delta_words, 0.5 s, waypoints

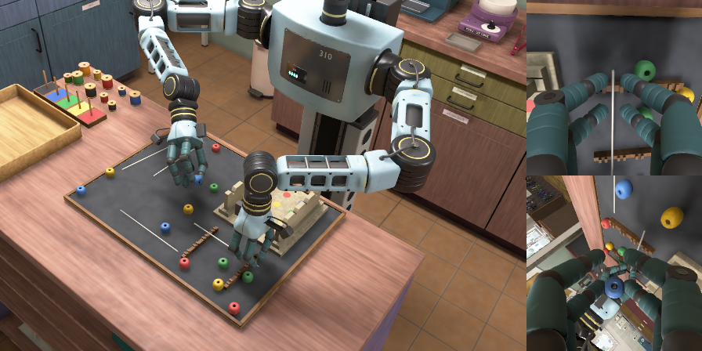R -105 829 890, 15 56 -81, 43 70 56, 16, tips 18 -16 131, 19 16 131, -19 17 131, -19 -17 131. L 45 906 741, -2 99 -12, -60 -10 -79, 11, tips 19 14 131, 19 -14 131, -19 -14 131, -19 14 131. Base. Camera 949, 5 67 74, 100 -8 0

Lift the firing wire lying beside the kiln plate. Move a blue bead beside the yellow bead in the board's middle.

R right 0 tipleft 1 close 1t500499500i500501500m500490497r500510497 L down 14 tipright 1 close 1t500500500i500500500m500500500r500500500 B500500500
